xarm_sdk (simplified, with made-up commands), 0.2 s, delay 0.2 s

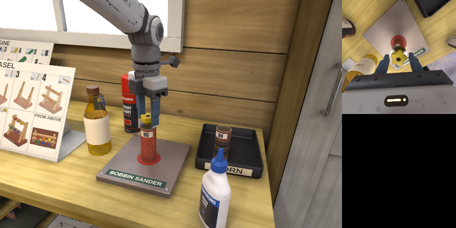R 577 -169 154, 0 -1 -100, -68 -73 1, 51. Camera 25 -279 418, 91 8 -41, 9 -100 2
arm.set_servo_cartesian([577.1, -169.3, 154.1, 179.6, -0.2, -42.8])
arm.set_gripper_position(393)

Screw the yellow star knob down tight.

arm.set_servo_cartesian([577.3, -169.4, 154.0, 179.6, -0.1, -42.8])
arm.set_gripper_position(84)
